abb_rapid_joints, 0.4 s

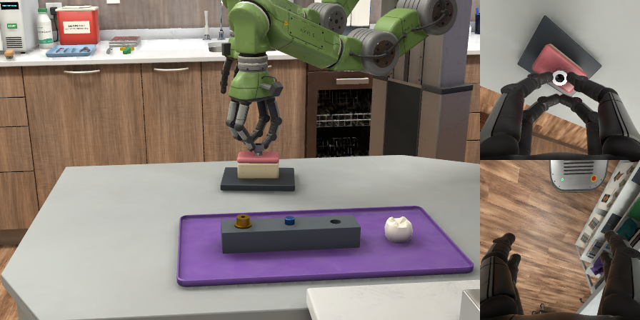R joints -9 -55 88 80 120 147 40, 357 -152 107, 0 0 -100, 0 100 0, 126, tips 18 -74 147, 18 74 147, -18 74 147, -18 -74 147. L joints 0 -6 56 63 62 -150 -113, 512 198 86, 0 0 -100, 100 8 0, 17, tips 19 15 147, 18 -17 146, -18 -6 143, -18 6 142. Torso joints 789. Base. Camera 1099 1287 449, -43 -85 -31, -89 46 -1
T_ROB_R: MoveAbsJ [-9.3,-55.1,87.6,79.8,120.4,147.2,39.8], vmax, fine, tool0;
T_ROB_R: g_MoveTo 126.1;
T_ROB_R: Set_thumb [18.4,-73.8,146.7];
T_ROB_R: Set_index [18.4,73.6,146.7];
T_ROB_R: Set_middle [-18.4,73.6,146.7];
T_ROB_R: Set_ring [-18.4,-73.6,146.7];
T_ROB_L: MoveAbsJ [0.0,-5.7,56.5,62.8,61.9,-150.0,-113.3], vmax, fine, tool0;
T_ROB_L: g_MoveTo 16.5;
T_ROB_L: Set_thumb [18.6,15.5,146.8];
T_ROB_L: Set_index [18.4,-17.1,146.4];
T_ROB_L: Set_middle [-18.4,-5.7,142.6];
T_ROB_L: Set_ring [-18.4,5.8,142.5];
Set_torso [788.7];
Set_base [0.0,0.0,0.0];

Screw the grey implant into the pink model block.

T_ROB_R: MoveAbsJ [-9.2,-54.8,87.6,79.8,120.1,147.6,39.4], vmax, fine, tool0;
T_ROB_L: MoveAbsJ [0.4,-6.6,53.3,68.9,66.6,-155.6,-153.6], vmax, fine, tool0;
T_ROB_L: g_MoveTo 1.4;
T_ROB_L: Set_thumb [18.5,0.7,140.8];
T_ROB_L: Set_index [18.4,4.1,137.3];
T_ROB_L: Set_middle [-18.4,3.4,138.5];
T_ROB_L: Set_ring [-18.4,-2.2,138.4];
